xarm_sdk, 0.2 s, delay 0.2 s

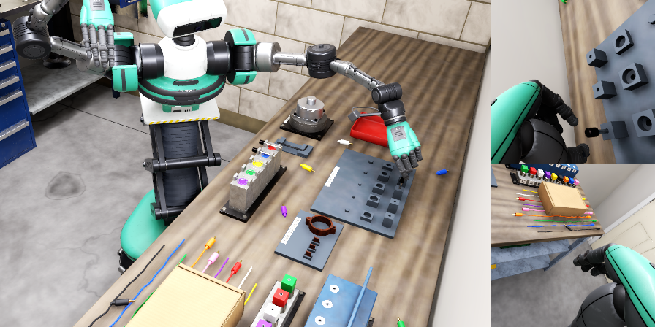R 430 -253 1239, 0 0 -100, 100 0 0, 96, tips 15 -12 123, 21 106 124, 4 106 125, -13 107 122, -28 104 102. L 727 505 981, 12 43 -89, -94 33 3, 14, tips 15 -27 125, 15 -67 126, 7 -43 74, -10 -41 66, -21 -39 59. Base. Camera 1647 -268 1744, -78 26 -57, 27 96 7
right.set_servo_cartesian([429.8, -253.0, 1239.0, -180.0, 0.0, 90.0])
right.set_gripper_position(850)
right.move_thumb(15.0, -12.1, 123.1)
right.move_index(21.1, 105.7, 124.2)
right.move_middle(4.0, 106.3, 125.3)
right.move_ring(-12.5, 106.7, 121.6)
right.move_little(-28.1, 104.4, 102.2)
left.set_servo_cartesian([726.7, 505.0, 981.1, 178.0, 26.7, -110.1])
left.set_gripper_position(120)
left.move_thumb(15.1, -26.7, 124.6)
left.move_index(15.2, -67.3, 125.5)
left.move_middle(6.6, -43.1, 73.8)
left.move_ring(-9.9, -40.6, 65.6)
left.move_little(-21.5, -38.7, 59.4)
base.move(0.0, 0.0, 0.0)

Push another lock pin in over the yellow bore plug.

right.set_servo_cartesian([429.3, -252.8, 1239.3, -180.0, 0.0, 90.0])
right.move_thumb(14.9, -12.0, 123.1)
left.set_servo_cartesian([726.7, 505.7, 976.2, 179.9, 24.0, -107.0])
left.set_gripper_position(122)
left.move_thumb(15.3, -26.6, 124.6)
left.move_index(14.9, -67.8, 125.6)
left.move_middle(6.5, -43.5, 74.0)
left.move_ring(-9.9, -40.7, 65.8)
left.move_little(-21.2, -38.7, 59.4)
base.move(0.1, -0.1, 0.0)
